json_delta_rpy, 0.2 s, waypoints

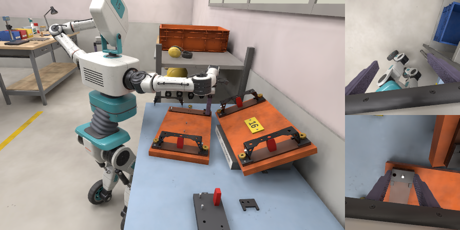R 426 -446 906, 0 0 -100, -89 -45 0, 58. L 270 330 1109, 0 0 -100, 87 -50 0, 128. Base. Camera -660 -969 1497, 71 52 -47, 61 -79 4

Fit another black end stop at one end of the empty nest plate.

{"right": {"position": {"x": 0.0, "y": 0.0, "z": -5.0}, "grip": 0.37}, "left": {"position": {"x": -0.1, "y": 0.1, "z": 0.0}}}
